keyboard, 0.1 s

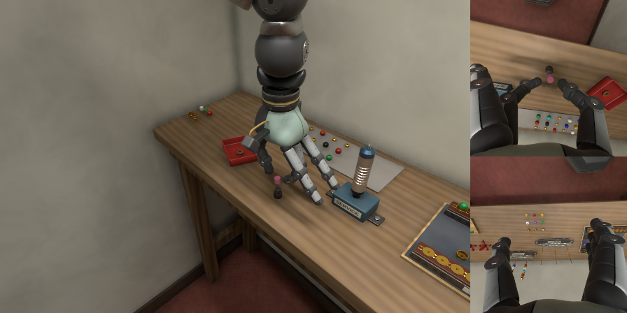R 422 186 -83, 0 100 0, -67 0 74, 126, tips 0 -75 145, 23 74 147, 0 74 147, -23 74 147. L 57 375 426, 0 100 0, -72 0 69, 25, tips 0 24 145, 23 -98 133, 0 -19 147, -23 -103 129. Base. Camera 442, -5 61 79, 100 7 0

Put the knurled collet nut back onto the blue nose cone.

L> d1 f11 x6 thumb 0 3 2 index 0 -1 -2 middle 0 -8 2 ring 0 -1 -2
